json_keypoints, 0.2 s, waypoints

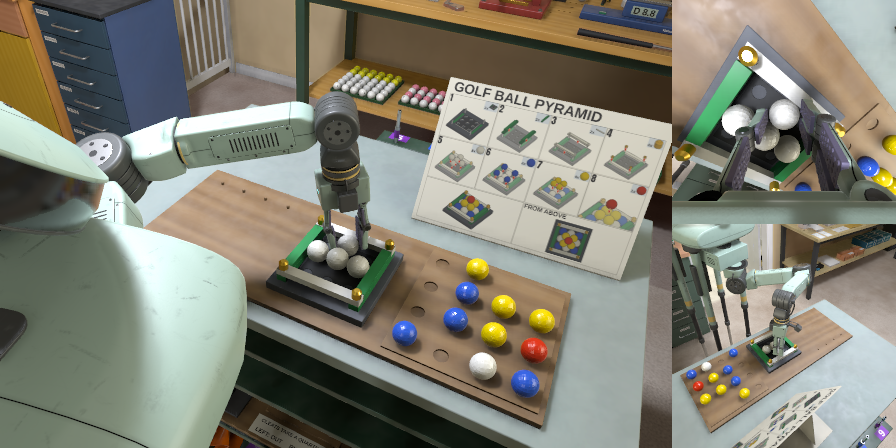R 665 -182 69, 5 -11 -99, 42 -90 12, 42. Base. Camera -50 -296 703, 75 14 -64, 22 -98 4
{"arm": {"points": [658.3, -169.4, 188.0, 651.7, -154.7, 65.1, 677.8, -210.2, 72.6]}, "base": [0.0, 0.0, 0.000]}

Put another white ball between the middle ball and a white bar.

{"arm": {"points": [658.4, -169.0, 187.9, 649.5, -149.3, 64.4, 680.3, -214.7, 73.2]}}
